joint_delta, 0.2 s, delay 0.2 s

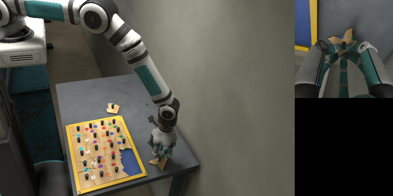R joints 35 78 66 0 36 3, 572 -360 911, 0 0 -100, 78 -62 0, 26, tips 0 -22 146, 20 -7 147, 12 17 146, -13 17 147, -20 -7 146. Torso joints 966. Base. Camera 219 -977 1751, 31 73 -62, 94 -32 9

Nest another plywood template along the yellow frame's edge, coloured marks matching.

R499517484500499501499t500500500i500500500m500500500r500500500l500500500
